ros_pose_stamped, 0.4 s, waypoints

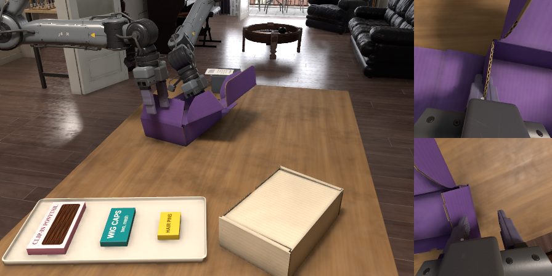R 286 -159 135, 17 -1 -99, -1 -100 1, 53. L 298 115 21, 52 0 -85, 0 -100 0, 6. Base. Camera 902 -964 552, -43 77 -46, 87 49 -1
right_pose: {position: {x: 0.2861, y: -0.1593, z: 0.1355}, orientation: {x: 0.996, y: -0.002, z: 0.085, w: 0.005}}
right_gripper: {position: 0.0535}
left_pose: {position: {x: 0.2982, y: 0.1154, z: 0.0205}, orientation: {x: 0.963, y: 0.001, z: 0.270, w: 0.000}}
left_gripper: {position: 0.0064}
base: {forward: 0.0000, left: 0.0000, turn_left: 0.000}

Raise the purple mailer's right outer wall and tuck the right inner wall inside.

right_pose: {position: {x: 0.2936, y: -0.1301, z: 0.1294}, orientation: {x: 0.972, y: -0.004, z: 0.234, w: 0.003}}
right_gripper: {position: 0.0935}
left_pose: {position: {x: 0.2963, y: 0.1155, z: 0.0149}, orientation: {x: 0.963, y: -0.002, z: 0.269, w: 0.000}}
left_gripper: {position: 0.0001}
